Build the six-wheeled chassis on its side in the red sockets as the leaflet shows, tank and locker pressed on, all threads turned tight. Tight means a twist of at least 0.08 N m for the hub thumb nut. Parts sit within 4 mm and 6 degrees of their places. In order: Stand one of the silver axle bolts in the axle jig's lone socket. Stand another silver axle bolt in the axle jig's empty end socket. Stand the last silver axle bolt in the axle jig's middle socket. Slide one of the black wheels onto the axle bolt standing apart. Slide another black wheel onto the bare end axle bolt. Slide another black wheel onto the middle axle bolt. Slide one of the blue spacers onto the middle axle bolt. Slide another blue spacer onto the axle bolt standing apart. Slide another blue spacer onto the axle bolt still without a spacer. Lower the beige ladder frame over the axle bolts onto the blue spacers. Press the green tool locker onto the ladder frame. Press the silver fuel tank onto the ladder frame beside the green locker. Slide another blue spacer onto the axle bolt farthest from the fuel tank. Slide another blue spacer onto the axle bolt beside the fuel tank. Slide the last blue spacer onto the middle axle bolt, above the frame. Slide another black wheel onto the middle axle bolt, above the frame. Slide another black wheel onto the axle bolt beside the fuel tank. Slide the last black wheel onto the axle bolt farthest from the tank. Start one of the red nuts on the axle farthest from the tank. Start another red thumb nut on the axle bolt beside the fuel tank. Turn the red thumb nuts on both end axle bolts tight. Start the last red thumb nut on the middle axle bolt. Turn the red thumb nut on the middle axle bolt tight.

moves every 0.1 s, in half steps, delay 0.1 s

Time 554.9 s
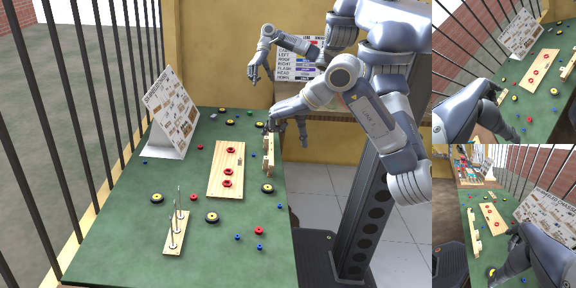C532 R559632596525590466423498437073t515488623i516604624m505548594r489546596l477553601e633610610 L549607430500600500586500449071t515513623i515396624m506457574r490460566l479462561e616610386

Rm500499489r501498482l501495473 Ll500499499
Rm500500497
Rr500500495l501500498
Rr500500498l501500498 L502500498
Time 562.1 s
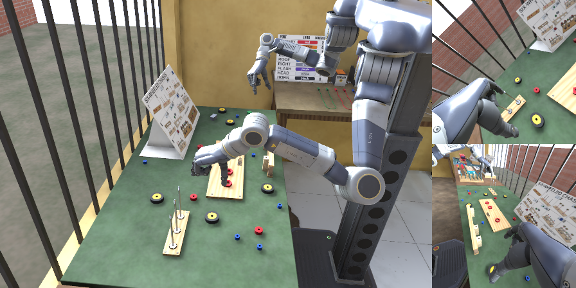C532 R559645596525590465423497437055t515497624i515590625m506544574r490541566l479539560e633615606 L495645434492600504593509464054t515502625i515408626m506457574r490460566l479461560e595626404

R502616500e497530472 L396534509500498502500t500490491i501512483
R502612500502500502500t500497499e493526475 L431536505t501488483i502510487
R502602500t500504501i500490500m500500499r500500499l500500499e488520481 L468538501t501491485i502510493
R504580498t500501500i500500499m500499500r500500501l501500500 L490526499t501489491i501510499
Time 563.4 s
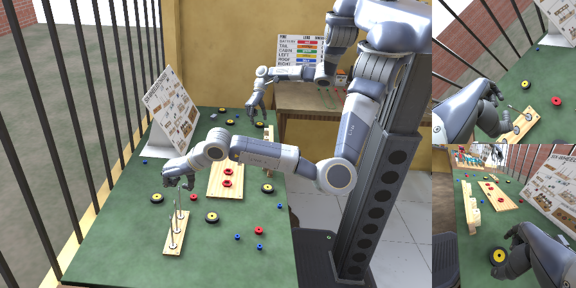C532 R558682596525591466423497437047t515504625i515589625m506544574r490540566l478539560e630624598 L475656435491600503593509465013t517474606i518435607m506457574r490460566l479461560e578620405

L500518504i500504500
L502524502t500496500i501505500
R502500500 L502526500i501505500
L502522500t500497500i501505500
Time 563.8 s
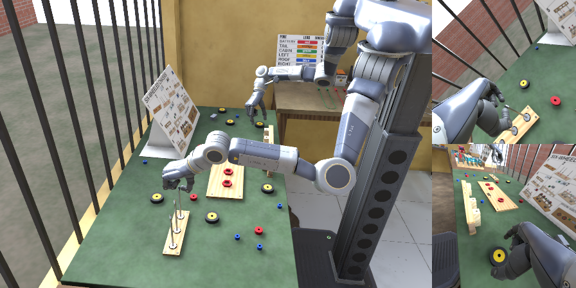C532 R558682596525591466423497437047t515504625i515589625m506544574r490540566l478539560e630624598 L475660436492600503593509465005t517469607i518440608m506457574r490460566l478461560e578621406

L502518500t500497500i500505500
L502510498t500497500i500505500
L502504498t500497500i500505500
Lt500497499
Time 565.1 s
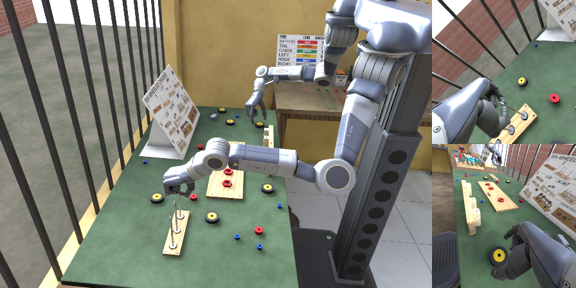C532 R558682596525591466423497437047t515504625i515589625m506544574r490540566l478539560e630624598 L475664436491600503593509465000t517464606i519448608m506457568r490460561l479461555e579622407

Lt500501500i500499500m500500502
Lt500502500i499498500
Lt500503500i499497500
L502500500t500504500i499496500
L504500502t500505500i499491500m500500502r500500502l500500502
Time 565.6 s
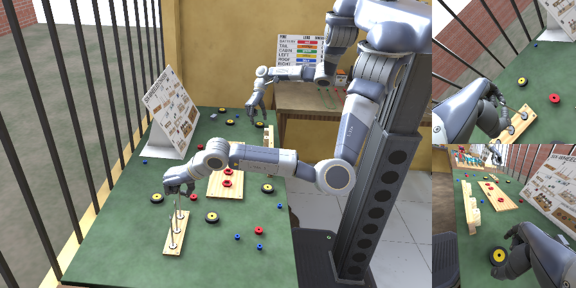C532 R558682596525591466423497437047t515504625i515589625m506544574r490540566l478539560e630624598 L475664436491600503593509465001t517467606i519445608m506457570r490460562l479461555e579622407

Lt500501501r500500503
Lm500500502r500499503
Lm500500502r500500502l500500502
Lm500500502r500500502
Lt500495500i500504500m500500502l500500502
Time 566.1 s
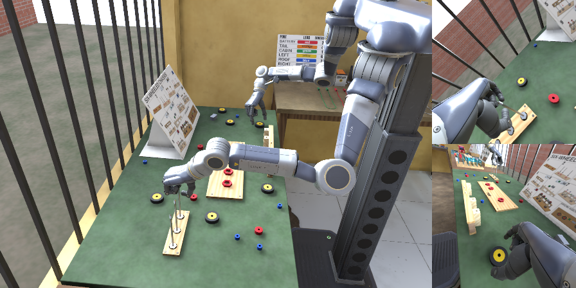C532 R558682596525591466423497437047t515504625i515589625m506544574r490540566l478539560e630624598 L475664436491600503593509465007t517469607i518437608m506457573r490460565l479461558e579622407

L502496500i500505500
Li500505500
Li501505500
L502500498i501505500
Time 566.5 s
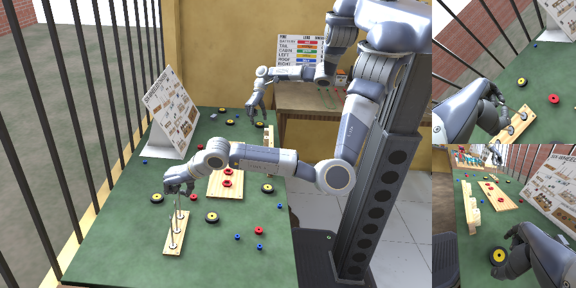C532 R558682596525591466423497437047t515504625i515589625m506544574r490540566l478539560e630624598 L475664437491600503593509465000t517464607i518442608m506457574r490460566l478461560e579622407

Lt500499500i501505500
Lt500497499i500505499
L502500500t500500499i500501499
Lt501498498i501503498m500500498r500499498l500500498
Lt501496497i501505497m500500497r500500497l501500497
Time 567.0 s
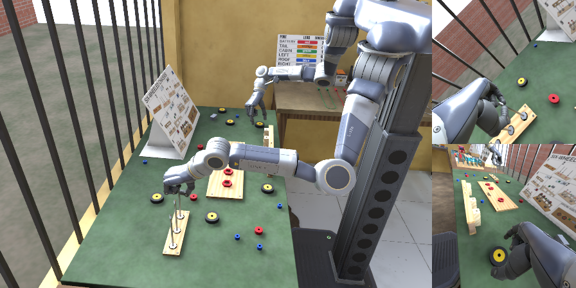C532 R558682596525591466423497437047t515504625i515589625m506544574r490540566l478539560e630624598 L475664437491600503593509465000t517464607i519446608m507457574r490460566l478461560e579622407

Li501504497m500500497
Lt501495498i501505498m500500497r500500497l501499497
Lm500500497r500500497
Lm500500497l500500498
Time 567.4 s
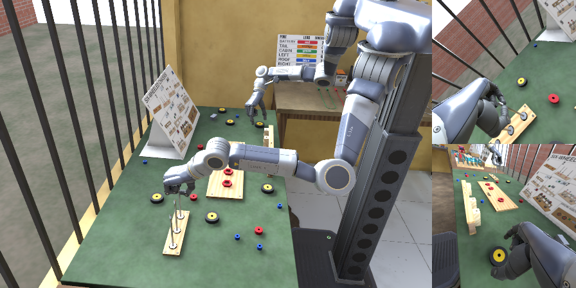C532 R558682596525591466423497437047t515504625i515589625m506544574r490540566l478539560e630624598 L475664437491600503593509465000t518463606i520447607m507457571r491460563l479460556e579622407

Lt500495498i500505497m500500497r500500497l500500498
L502496498
L502480500m500500497r499500497l500499498e493488489
L502464500e491486487
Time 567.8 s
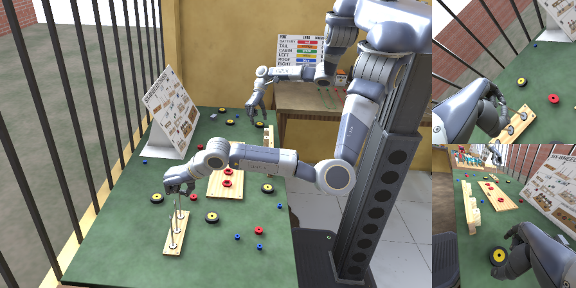C532 R558682596525591466423497437047t515504625i515589625m506544574r490540566l478539560e630624598 L475664437491600503593509465000t517463606i519448608m507457567r491460559l479460554e579622407

L505466507
L509476515m500499498r500499499l500499498
L513486528
L520494540
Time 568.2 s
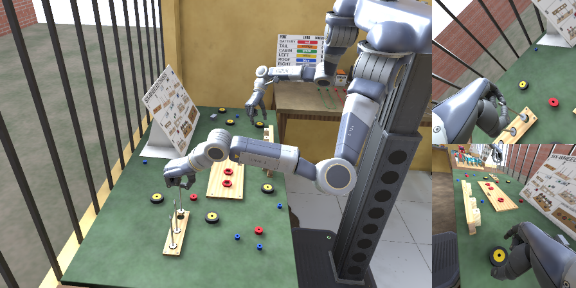C532 R558682596525591466423497437047t515504625i515589625m506544574r490540566l478539560e630624598 L476658438491600503593509465000t517463606i519448608m507456564r490460557l478459552e578621405

L530496557m500499499r500498499
L537494572
L540494584
L543496593e502514524
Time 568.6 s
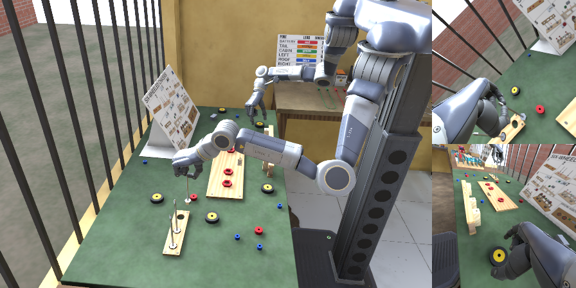C532 R558682596525591466423497437047t515504625i515589625m506544574r490540566l478539560e630624598 L482656451491600503593509465000t517463606i519448608m507455563r490458556l478458551e580625409

L546496595
L546494595
L546496595
L546496595
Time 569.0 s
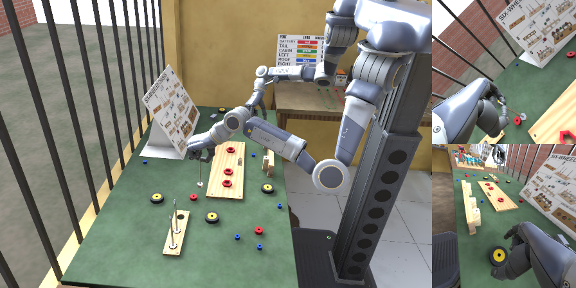C532 R558682596525591466423497437047t515504625i515589625m506544574r490540566l478539560e630624598 L491656472491600503593509465000t517463606i519448608m507455563r490458556l478458551e581629416

L546496597e479504532
L546496597
L546494595
L546494595
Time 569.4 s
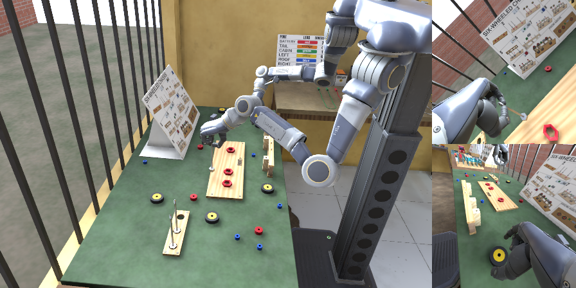C532 R558682596525591466423497437047t515504625i515589625m506544574r490540566l478539560e630624598 L501655494491600503593509465000t517463606i519448608m507455563r490458556l478458551e577630424

L547496593
L545496591e461486548
L543498587e459484548
L538498578
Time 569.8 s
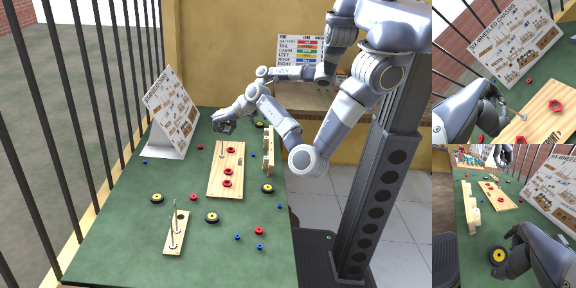C532 R558682596525591466423497437047t515504625i515589625m506544574r490540566l478539560e630624598 L511654515491600503593509465000t517463606i519448608m507455563r490458556l478458551e570629435

L532498564
L527498551
L518498536
L512500521
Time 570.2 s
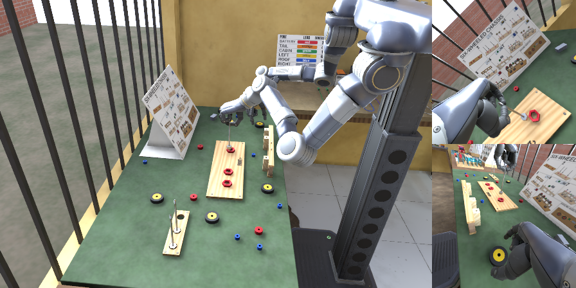C532 R558682596525591466423497437047t515504625i515589625m506544574r490540566l478539560e630624598 L518654531491600503593509465000t517463606i519448608m507455563r490458556l478458551e564626445

L507512509
L504522502
L504516498
L504506498
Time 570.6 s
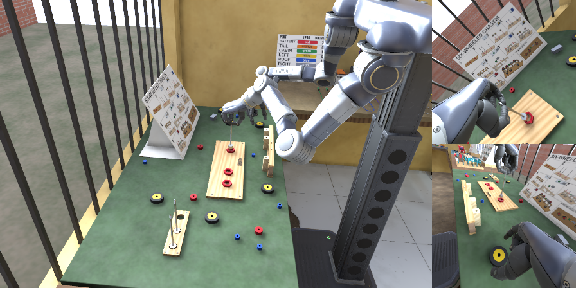C532 R558682596525591466423497437047t515504625i515589625m506544574r490540566l478539560e630624598 L520657534491600503593509465000t517463606i519448608m507455563r490458556l478458551e564626448

L502502498
hold
hold
hold
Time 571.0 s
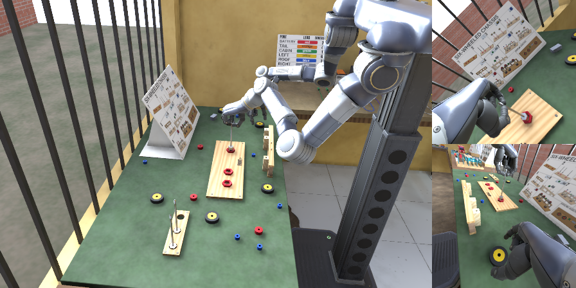C532 R558682596525591466423497437047t515504625i515589625m506544574r490540566l478539560e630624598 L520658535491600503593509465000t517463606i519448608m507455563r490458556l478458551e565627448

hold
hold
L500498496
hold
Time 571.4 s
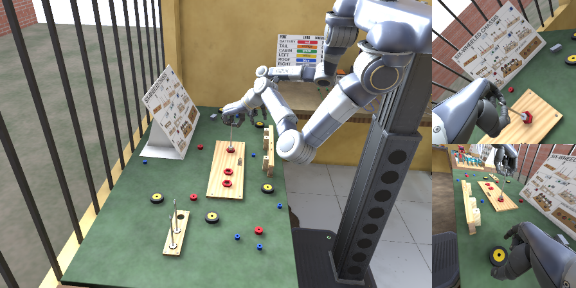C532 R558682596525591466423497437047t515504625i515589625m506544574r490540566l478539560e630624598 L520658534491600503593509465000t517463606i519448608m507455563r490458556l478458551e565627447

hold
hold
L502500498500498500500
L502500498500496500500
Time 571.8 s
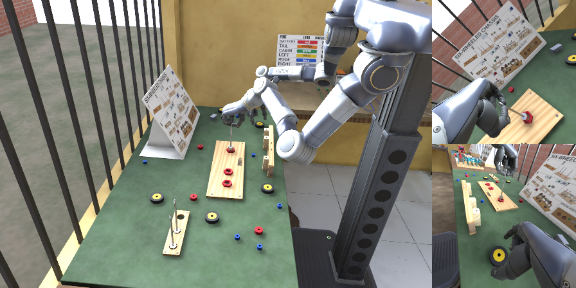C532 R558682596525591466423497437047t515504625i515589625m506544574r490540566l478539560e630624598 L520658534491600503593509465000t517463606i519448608m507455563r490458556l478458551e565627447

L502500498500494500500
L502500498500492500500
L502500500500490500500
L502498500500490500500
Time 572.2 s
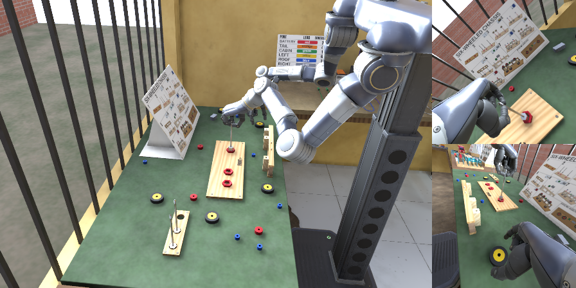C532 R558682596525591466423497437047t515504625i515589625m506544574r490540566l478539560e630624598 L520659534491600502595509469000t517463606i519448608m507455563r490458556l478458551e565627449

L500498498500494500500
L500500498500496500500
hold
hold
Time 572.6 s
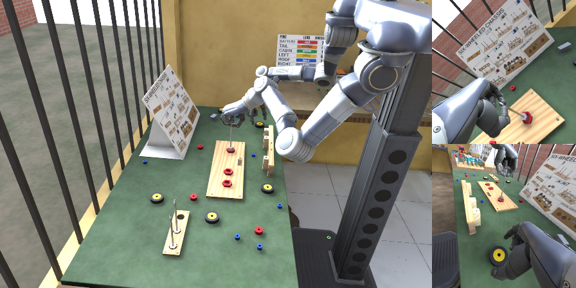C532 R558682596525591466423497437047t515504625i515589625m506544574r490540566l478539560e630624598 L520659535491600502596509475000t517463606i519448608m507455563r490458556l478458551e565627450

hold
L504500498
L504500500
L504500500
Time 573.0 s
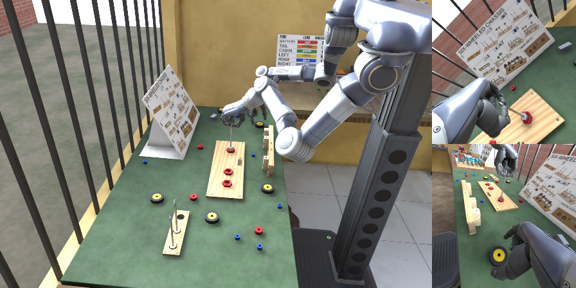C532 R558682596525591466423497437047t515504625i515589625m506544574r490540566l478539560e630624598 L520659535491600502596509475000t517463606i519448608m507455563r490458556l478458551e565627450

L502502500
hold
L502502498
L502502496
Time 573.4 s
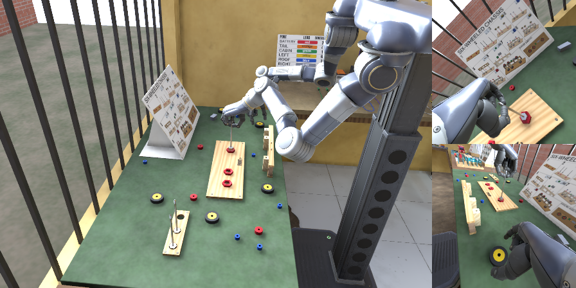C532 R558682596525591466423497437047t515504625i515589625m506544574r490540566l478539560e630624598 L520660535492600502596509475000t517463606i519448608m507455563r490458556l478458551e565627451

L502502496
L500500498
L500500498
hold
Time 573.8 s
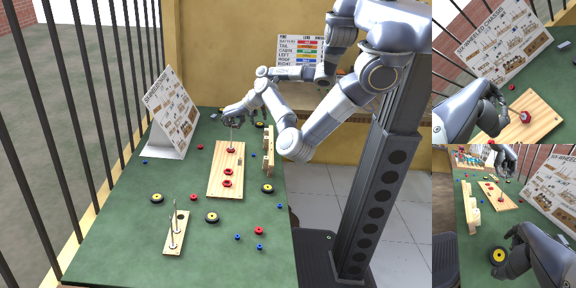C532 R558682596525591466423497437047t515504625i515589625m506544574r490540566l478539560e630624598 L520660535492600502596509475000t517463606i519448608m507455563r490458556l478458551e565627451

hold
L502504498t501497499i501503498
L502508498t501500500i500501500e498498496
L502506498t500502500i500498500e496496496
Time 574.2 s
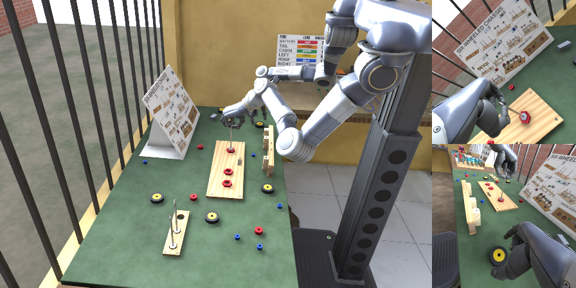C532 R558682596525591466423497437047t515504625i515589625m506544574r490540566l478539560e630624598 L520661535492600502596509475000t517464606i519447608m507455563r490458556l478458551e565627451

L501498494t500503500i500497500
L498486480t500504500i500496500
L492472461500502500500t500507500i499490500m500501503r500501502l500501501
L481466434500504500500t500507501i498490500m500501506r500503503l501502505
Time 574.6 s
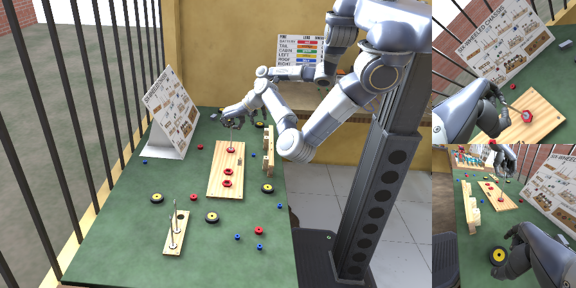C532 R558682596525591466423497437047t515504625i515589625m506544574r490540566l478539560e630624598 L519660532491600502596509474003t517468606i519443608m507455563r490458556l478458551e565627449

L471466409500508500500t500503500r500501506l500501504
L462476396500514500500m500500506r500501504l501502504e532512423
L457490391500518500500m500500506r500500503l500501504e538510423
L455496389500518500500r500500502l501501504e541506430
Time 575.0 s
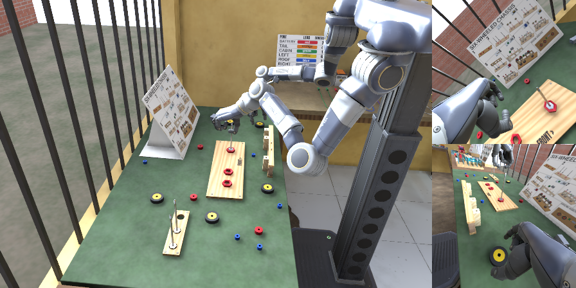C532 R558682596525591466423497437047t515504625i515589625m506544574r490540566l478539560e630624598 L512654512492600503594509467012t517472606i517435608m507456570r490460562l479461556e571630435

L455496389500518500500r500500502e537500437
L455494391500518500500r500500502e526492440
L453494389500518500500r500500502e518486442
L453496387500520500500r500500502e512480445
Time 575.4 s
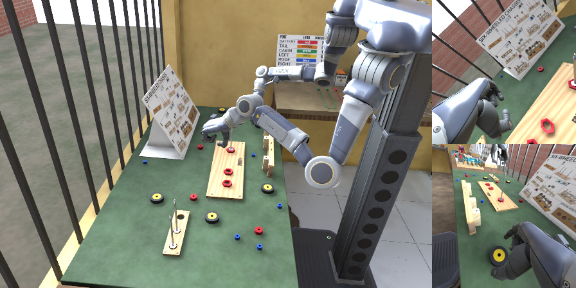C532 R558682596525591466423497437047t515504625i515589625m506544574r490540566l478539560e630624598 L502653488492600504588509454012t517472606i517434608m507456573r490460564l479461559e579630421

L455496389500520500500m500500501e504474446
L455496389500518500500e497468449
L455496389500518500500e491466455
L455494391500520500500e484464460
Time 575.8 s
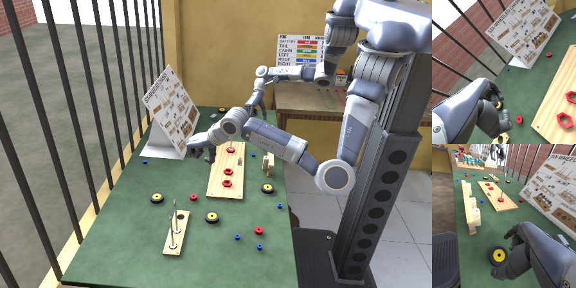C532 R558682596525591466423497437047t515504625i515589625m506544574r490540566l478539560e630623598 L491652463493600505581509441012t517472606i517434608m507456574r490460566l479461559e580624409

L455494391500520500500e477462466
L455494391500520502500e471460473
L457496393500520502500e464456480
L458498397500518500500e457454488
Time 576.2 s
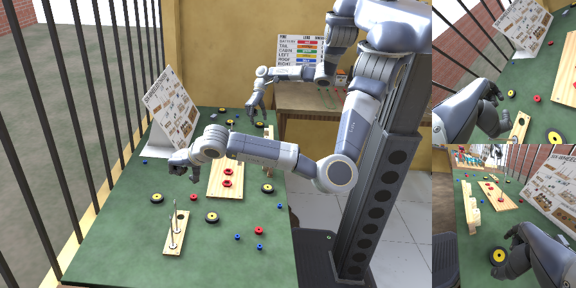C532 R558682596525591466423497437047t515504625i515589625m506544574r490540566l478539560e630624598 L480651439493600507571509430012t517472606i517434608m507456574r490460566l479461559e576616401

L463500408500516500500e452454495
L476514439500510500500
L491526473498504502500
L499522492498502502500
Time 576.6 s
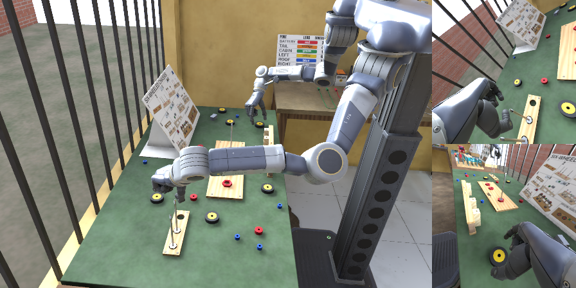C532 R558682596525591466423497437047t515504625i515589625m506544574r490540566l478539560e630623598 L473654422495600508563510423012t517472606i517434608m507456574r490460566l479461559e567607400

L502510498
hold
hold
hold
hold
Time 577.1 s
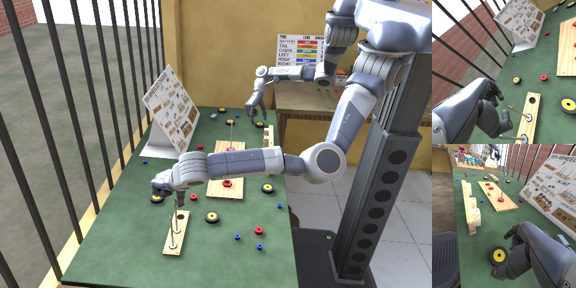C532 R558682596525591466423497437047t515504625i515589625m506544574r490540566l478539560e630623598 L473656422494600507563509423012t517472606i517434608m507456574r490460566l479461559e566608401

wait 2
L504500502
hold
L502498500
hold
L502500500t500496500i500505500
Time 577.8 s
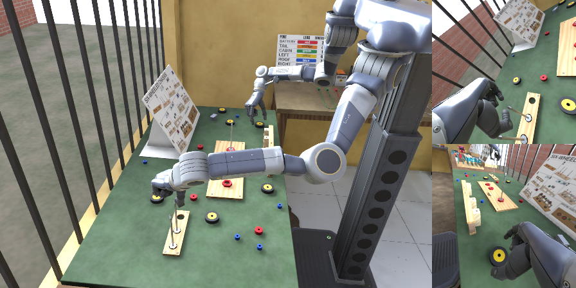C532 R558682596525591466423497437047t515504625i515589625m506544574r490540566l478539560e630623598 L473656422494600507563509423012t517472606i517434608m507456574r490460566l479461559e567608401

L504508500t500495500i501505500
L504518500i501506500
L504524500i501506500
L502526500t500499500i500506500
